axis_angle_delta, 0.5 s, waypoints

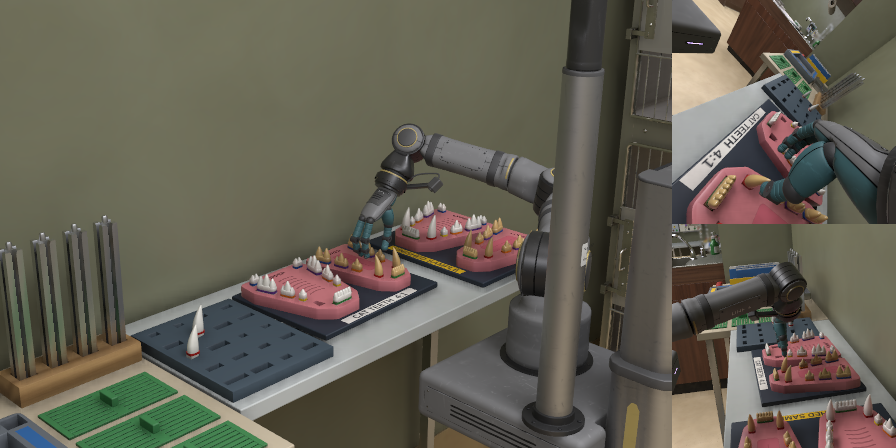R 485 -41 896, 1 2 -100, 1 100 2, 42, tips 13 11 104, 18 66 106, 3 67 105. Base. Camera -744 1271 1605, 67 -66 -34, -70 -71 0

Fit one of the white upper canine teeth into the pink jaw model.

position: 2.7 15.7 0.2; rotation: -0.01 0.02 -1.00 36.7; gripper: 4.3; thumb: 0.0 0.0 0.0; index: 0.0 0.0 -0.1; middle: 0.0 0.0 0.0
base: 0.0 0.0 0.0
